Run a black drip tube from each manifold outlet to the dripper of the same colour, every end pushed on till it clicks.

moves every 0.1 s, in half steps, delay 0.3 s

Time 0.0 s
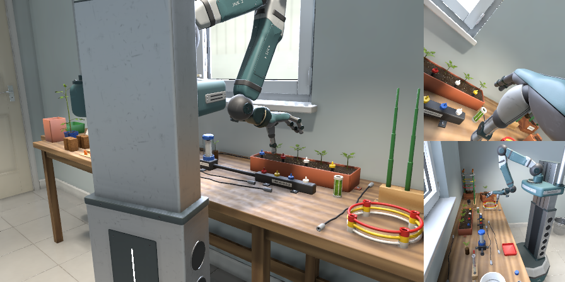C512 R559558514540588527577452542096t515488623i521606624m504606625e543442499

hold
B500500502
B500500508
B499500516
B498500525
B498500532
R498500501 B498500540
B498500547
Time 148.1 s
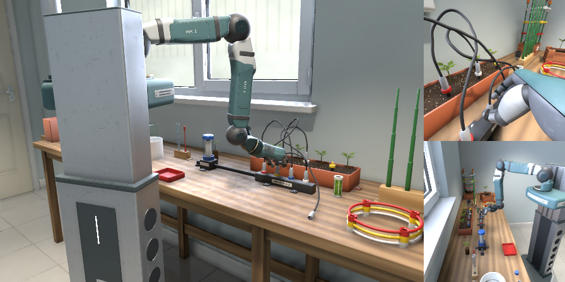C512 R561592552528576559593495463015t515526624i515568625m506543574e519467529

R500486422491512503500
R512494409486512507500
R519498400481510511500
R520500395481510511500
R520500395481508511500
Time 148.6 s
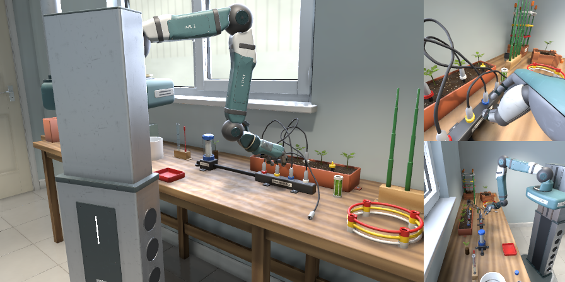C512 R558586538531578554590494456014t515526624i515568625m506543574e520461521

R520500395481508513500
R522502395484508514500
R520506395484506514500
R521510397486506514500
R518518402488506513500
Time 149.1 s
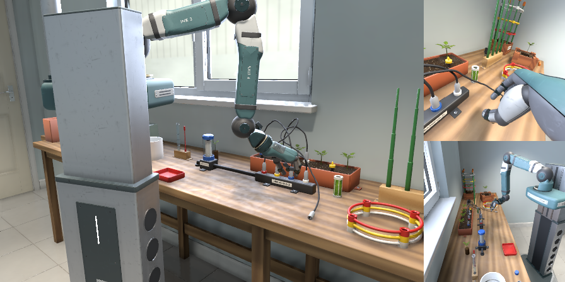C512 R564587510526589537586496449014t515526624i515568625m506543574e520454503

R512534428491504510500
R507548455496502506500
R501548478
R499540492
R499522496
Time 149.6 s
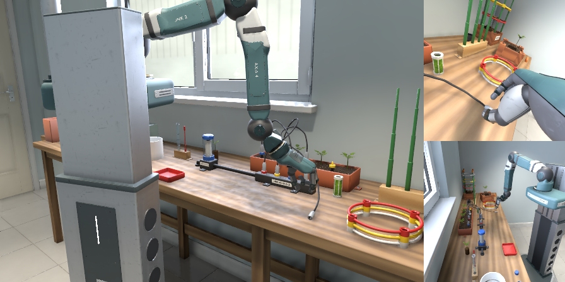C512 R568590487518595526584499445014t515526624i515568625m506543574e519456488

R499508498
hold
R500500500500500500500
R501500497
R510508492
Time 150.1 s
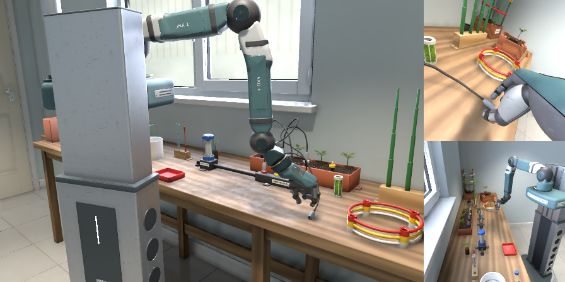C512 R568600483516596524583500445014t515526624i515568625m506543574e521464486

R517518488500502500500
R519524487
R515528488500502500500t500504500i500496500
R508528493
R501526497i500496500
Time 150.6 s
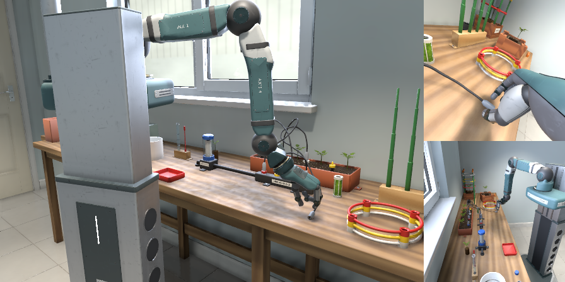C512 R570601482516596524583500445014t515526624i515568625m506543574e521466485

R500516500t500503500i500496500
Rt500503500i500496500
Rt500503500i500495500
Rt500503500i501495500
Rt500503500i501495500
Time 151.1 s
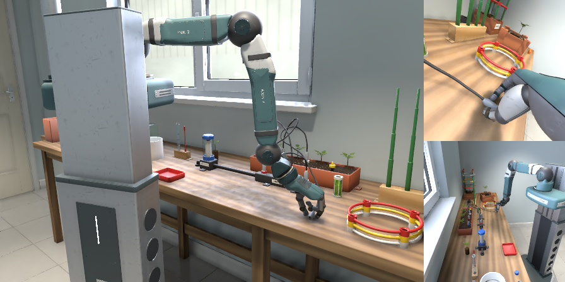C512 R573609480516596524583500444008t515530624i515563625m506543574e522473484

Rt499500500i500499500
R503500501493488505500m500500499
R503498503484476510500t500500499
R503498503480472509500m500500498
R503498503480470509500t501503500i500498500
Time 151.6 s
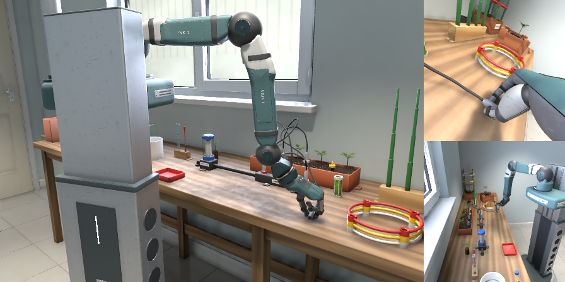C512 R573609480516596524583500444004t515532624i516559626m506543574e522473484

R503500503480470509500i500498499
R501500504479470507500
R502500506479470506500
R502500506480470505500
R500500506480470503500
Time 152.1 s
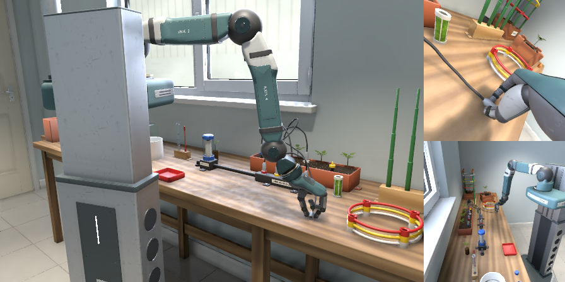C512 R573609480503599509594500466004t515532624i516559626m506544572e522471486

R499500504479470501500
R499500504479470501500
R498500505479470501500
R498502505478470499500
R499502504478470497500
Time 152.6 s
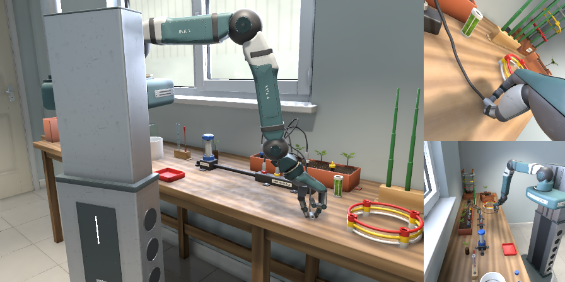C512 R573609480500600490600499494004t516533625i516559625m506544572e522471488

R498502505477470495500
R496502506476472494500
R496502506476472494500
R497504503476474492500
R497504503475474490500
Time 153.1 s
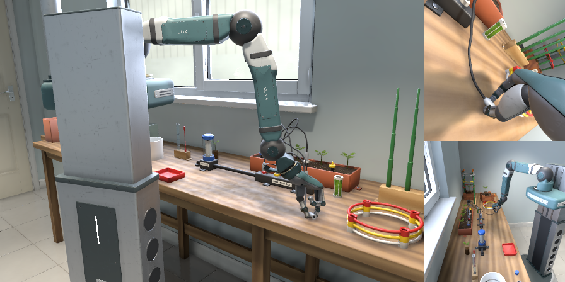C512 R573609481506596472598500519004t516533625i516559625m506544572e523472490

R495504504474476488500
R495504504474478488500
R497506503474478486500
R497506503475480483500
R495506504474482482500
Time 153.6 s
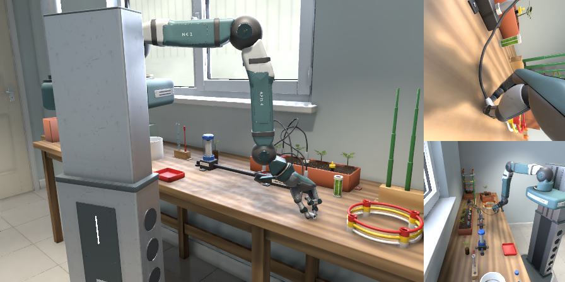C512 R572609481524585453589500545004t516533625i516559625m506544572e523475492

R494506502474482480500
R496506501474484480500
R498504501485490486500
hold
R500500500500500500500
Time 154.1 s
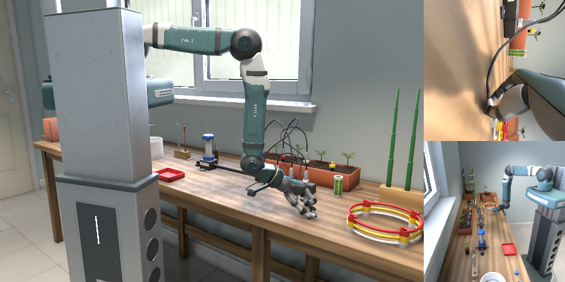C512 R572609481546566441579500561004t515533625i516559625m506544572e523483493

hold
Rt500503499i501496500
Rt500508498i501492498m500500499
R498498501t500513496i502488496m500500497
R500484500502502499500t501515495i503485494m500500497
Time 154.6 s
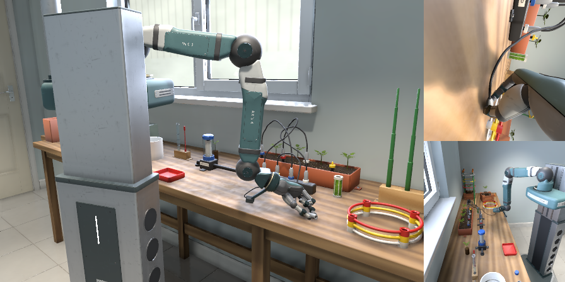C512 R572610481552559438577500564004t516533625i516559625m506544572e523487493

R501468502506504500500t501516494m500500497
R503456503515508499500t501517494i502485494m500500497
R504450505523512498500i502484494m500500497
R506454506528516496500t502517494m500500497
R508462506533518497500m500500497
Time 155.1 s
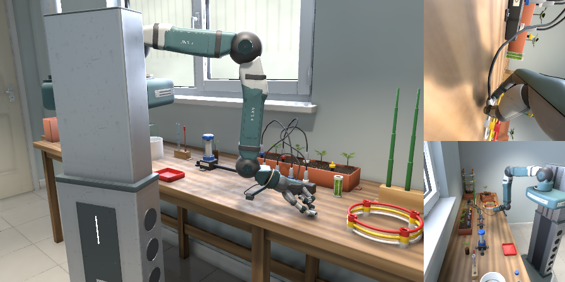C512 R572606481551560439577498563002t515534624i517557625m506544569e523483493

R509466507533518497500t503518494i502483494m500500497
R510466509533518497500i502482493
R508466510533518497500m500501498
R510466509533518497500t503519493
R510468511533518497500i502481492
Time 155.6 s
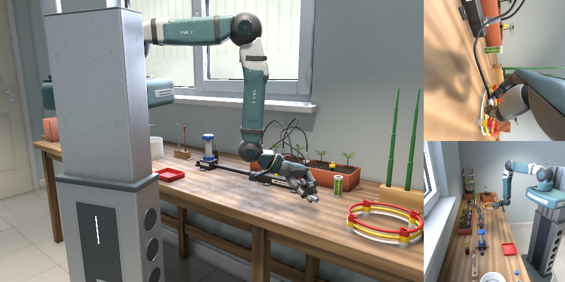C512 R574595484545574450585481549001t515535624i517558626m506544565e523471493

R511470513533518497500t504520493
R512468515533518497500
R512470515535518496500t504521492
R514470516535518496500i504480492
R518470519533516499500t504522492
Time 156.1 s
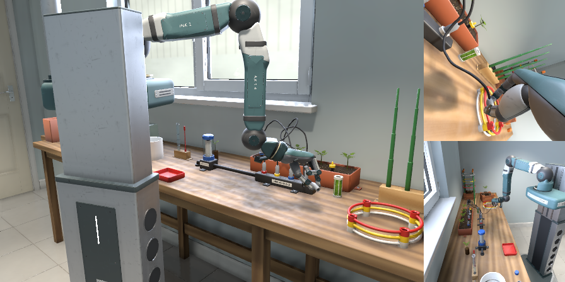C512 R576588487541585466590468528002t515534624i516557626m506545563e522462494

R519472523533516499500i503479491
R522472526535516496500t505522492i497478490
R526474531535516498500t508521492
R532476537535514498500i503479490
R537480544535512498500
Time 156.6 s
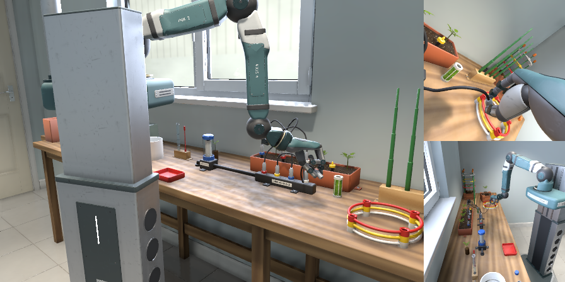C512 R580579493539592490592461499000t513536624i522557626m506545563e520454496

R540482552536512500500
R542484557536510500500
R546486564536510500500i504480492
R549490572537510502500
R550494580537508502500
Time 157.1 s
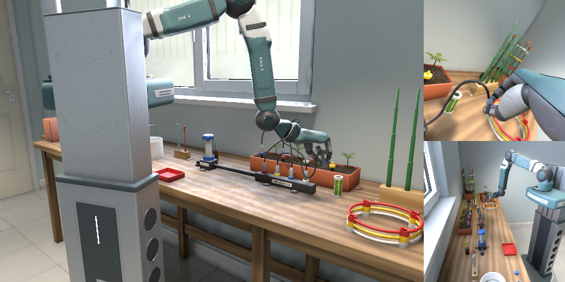C512 R589573504540590516590464474002t517534624i516557625m506545563e519451501

R548500587535506502500
R548502591533506503500
R544506586527502503500
R536510576520500503500
R525520557513500502500
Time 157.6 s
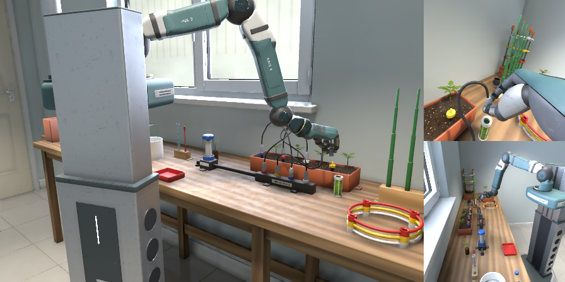C512 R602571525541581542587478456002t518535624i518557626m506545563e520455510

R516528539509500501500
R507532521506500500500
R501530508504502501500
R498518501
hold
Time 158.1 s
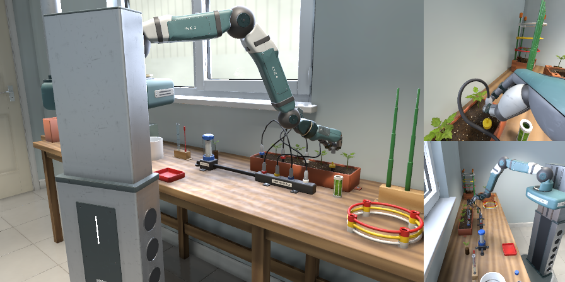C512 R611574543540574554587488453002t518535624i518557626m506545563e522465519

R499500498
hold
hold
hold
hold
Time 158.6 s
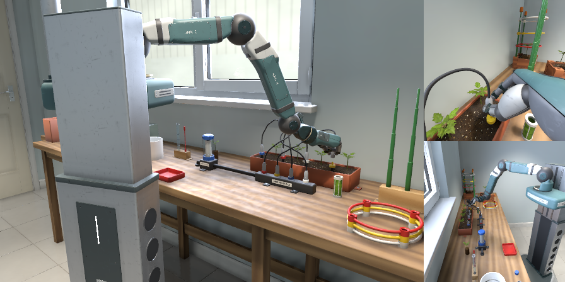C512 R611579545540573556587490452002t518535624i518557626m506545563e522469519

hold
hold
R500500500t501522491i502478490
R499506498497498499500
R499512496497498497500
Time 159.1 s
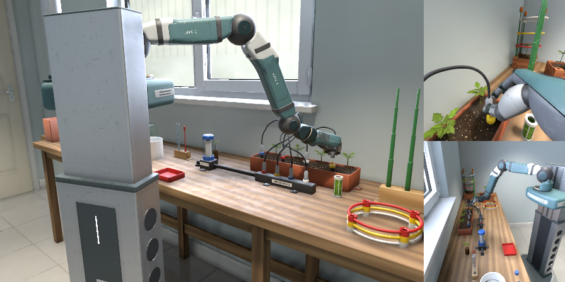C512 R611579545540573556587490452002t518535624i518557626m506545563e522469519

R501516496497498497500
R499516498
R500516500
R500516500
R500516500
